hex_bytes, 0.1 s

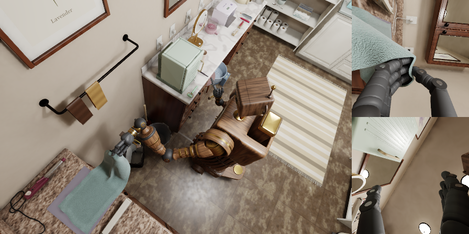R 451 1173 863, -41 -90 18, 29 -31 -91, 126, tips 0 -75 145, 23 74 147, 0 74 147, -23 74 147. L -253 1053 240, -57 4 -82, -2 -100 -4, 3, tips 0 10 144, 23 -8 147, 0 -11 147, -23 -8 147. Camera 2105, 9 90 42, 99 -10 0

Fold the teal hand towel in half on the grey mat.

8008008008008008000008008008008008008008008008008008008007EC72B8147347E87F7FFF800800800800800800800800800800800800
